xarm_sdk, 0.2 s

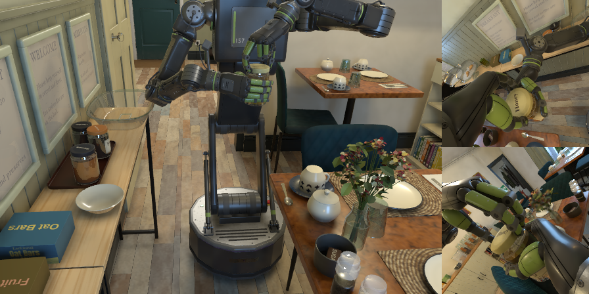R 414 -12 1077, -34 93 -12, 94 35 -1, 43, tips 14 12 124, 21 71 125, 4 68 125, -13 73 121, -27 90 109. L 423 -36 1127, -2 -3 -100, -42 91 -2, 58, tips 15 -10 124, 24 -84 125, 6 -83 125, -10 -41 58, -21 -40 53. Camera 1405 -245 1365, -89 9 -45, 9 100 2
right.set_servo_cartesian([414.1, -11.8, 1076.5, -177.4, -83.4, 107.6])
right.set_gripper_position(378)
right.move_thumb(14.3, 11.7, 123.6)
right.move_index(20.6, 71.1, 124.7)
right.move_middle(4.2, 67.7, 125.4)
right.move_ring(-12.5, 72.9, 121.0)
right.move_little(-26.9, 90.2, 108.8)
left.set_servo_cartesian([422.6, -35.7, 1126.7, -178.7, -1.6, -155.5])
left.set_gripper_position(517)
left.move_thumb(15.1, -10.3, 124.5)
left.move_index(24.0, -84.1, 125.3)
left.move_middle(5.6, -83.3, 125.0)
left.move_ring(-9.6, -40.8, 57.8)
left.move_little(-21.4, -40.2, 52.7)

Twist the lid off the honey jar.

right.set_servo_cartesian([413.6, -11.7, 1077.0, -178.0, -83.0, 108.1])
right.set_gripper_position(246)
right.move_thumb(16.1, 42.6, 119.0)
right.move_index(20.5, 50.5, 119.4)
right.move_middle(4.2, 55.4, 120.5)
right.move_ring(-12.5, 69.3, 120.4)
right.move_little(-26.4, 90.2, 109.1)
left.set_servo_cartesian([423.1, -40.0, 1127.6, -178.7, -1.6, -149.8])
left.set_gripper_position(386)
left.move_thumb(18.1, -50.6, 113.7)
left.move_index(22.1, -64.0, 122.5)
left.move_middle(5.2, -61.9, 119.2)
left.move_ring(-10.5, -41.7, 56.0)
left.move_little(-21.2, -40.7, 51.8)
